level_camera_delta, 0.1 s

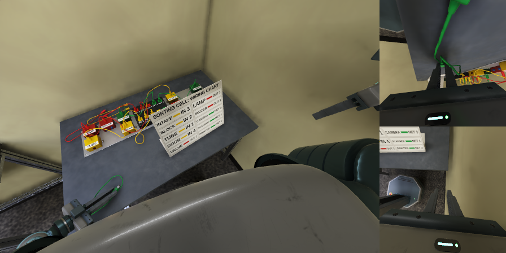R 492 378 288, -10 97 23, 92 0 40, 28. L -384 705 53, 46 58 67, -82 1 57, 13. Base. Head -19 58. Camera 1525, 0 85 52, 100 0 0

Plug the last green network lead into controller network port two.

R500500500500500500500 L501487501499501501494
